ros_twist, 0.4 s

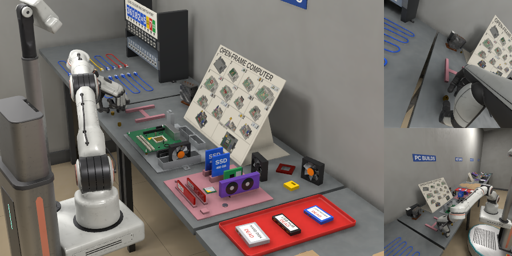R 438 626 810, 0 0 -100, 89 -46 0, 13, tips 24 42 154, 25 91 156, 9 62 105, -14 57 93, -30 56 85. Base. Camera -632 -1629 1888, 50 76 -42, 83 -55 0

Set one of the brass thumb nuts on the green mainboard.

twist: {linear: {x: 0.001, y: 0.003, z: -0.025}, angular: {x: 0.00, y: 0.00, z: 0.00}}
gripper: {position: 0.012}
thumb: {thumb_x: 0.000, thumb_y: 0.006, thumb_z: 0.000}
index: {index_x: 0.000, index_y: 0.000, index_z: 0.000}
middle: {middle_x: 0.000, middle_y: 0.000, middle_z: 0.000}
ring: {ring_x: 0.000, ring_y: 0.000, ring_z: 0.000}
little: {little_x: 0.000, little_y: 0.000, little_z: 0.000}
cmd_vel: {linear: {x: 0.000, y: 0.000}, angular: {z: 0.000}}
